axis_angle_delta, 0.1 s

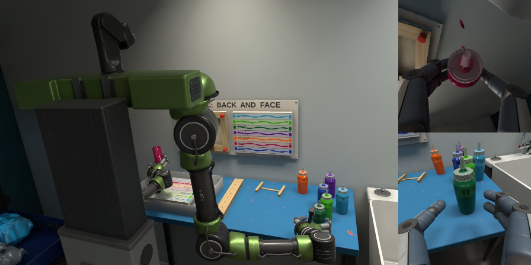R 402 -532 82, 95 -17 -26, -17 -99 0, 64, tips 0 -41 145, 12 40 147, -12 40 147. L 676 306 161, 93 33 17, -26 91 -32, 38, tips 0 27 144, 12 -27 146, -12 -29 146. Base. Camera -678 -573 805, 87 39 -30, 38 -92 -10

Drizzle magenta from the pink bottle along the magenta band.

right position: 0.0 0.0 0.0; rotation: -0.57 -0.77 -0.28 0.1; gripper: 6.4; thumb: 0.0 0.0 0.0; index: 0.0 0.0 0.0; middle: 0.0 0.0 0.0
left position: -0.1 4.6 0.0; rotation: -0.13 -0.38 0.92 0.2; gripper: 2.3; thumb: 0.0 -2.4 -0.8; index: 0.0 1.8 -0.5; middle: 0.0 2.2 -0.6
base: 0.0 0.0 0.0
